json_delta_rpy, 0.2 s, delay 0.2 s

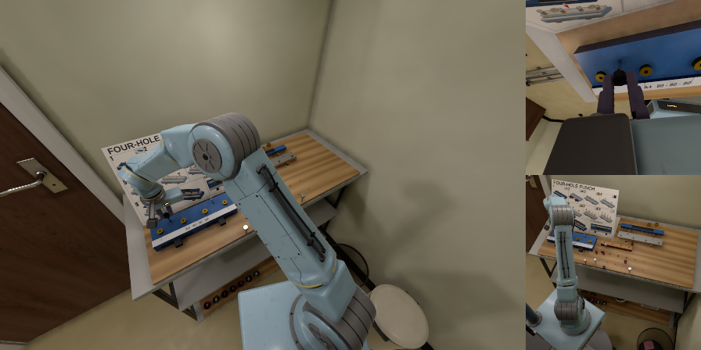R 437 429 93, -2 5 -100, 33 -94 -6, 17. Head -12 45. Camera 20 168 641, 69 -14 -71, -20 -98 0

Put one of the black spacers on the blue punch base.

{"arm": {"position": {"x": 0.0, "y": -0.6, "z": -4.7}, "grip": 0.00}}
